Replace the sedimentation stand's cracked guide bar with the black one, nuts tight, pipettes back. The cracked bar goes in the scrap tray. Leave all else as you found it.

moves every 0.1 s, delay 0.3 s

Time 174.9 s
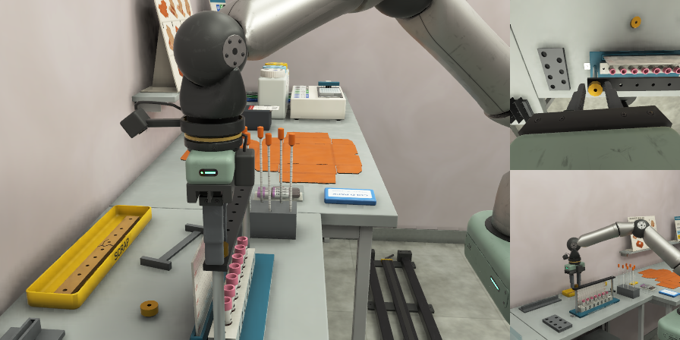C517 R487569391500600500502500600034e551491451

R500500499500504500500
R500500499500523500500
R500500499500542500500
R500500499500551500500
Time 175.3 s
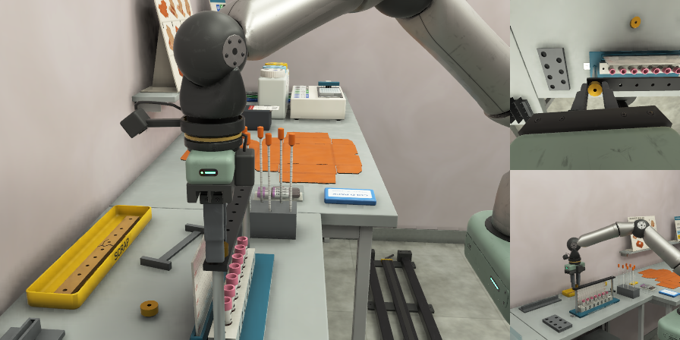C517 R487569391500600500509500600026e551491451

R500500499500553500500
R500500499500553501500
R500500499500554501500
R500500499500554500500
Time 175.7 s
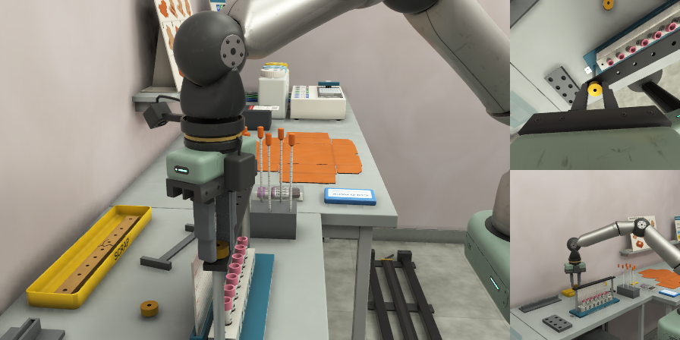C517 R487569391500600500568500573026e554489447

R500500499500553500500
R499500499500553500500
R499500499500554500500
R499500499500554500500
